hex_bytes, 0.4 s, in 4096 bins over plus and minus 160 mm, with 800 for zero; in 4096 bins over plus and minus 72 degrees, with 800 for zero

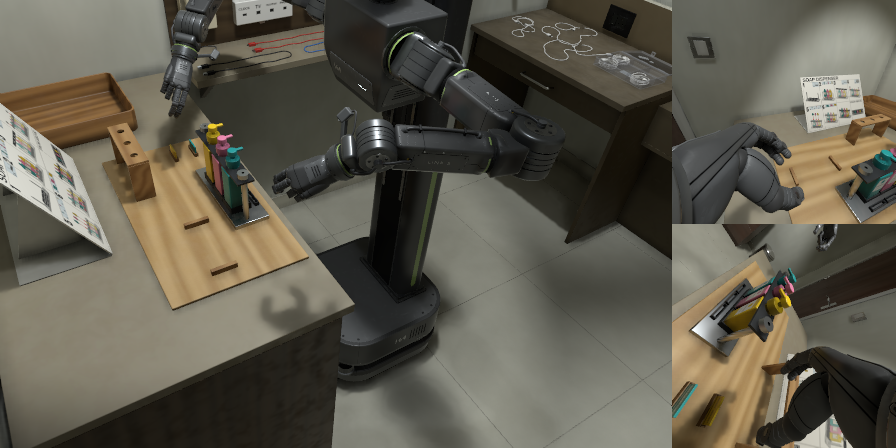R -381 724 1254, -42 90 -10, 21 -1 -98, 66, tips 12 0 104, 20 78 105, 5 79 105, -8 34 55, -17 33 50. L -56 638 837, -34 76 56, 85 0 52, 36, tips 12 -15 104, 20 -63 106, 5 -63 106, -9 -34 56, -18 -33 50. Base. Camera 1698, 3 66 75, 100 -4 0

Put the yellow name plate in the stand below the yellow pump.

955767B0C74674A6D12DF8008008008008008008008008008008008008008008008008008008008008008E1800800800800800800800800800800800800800800800800800800
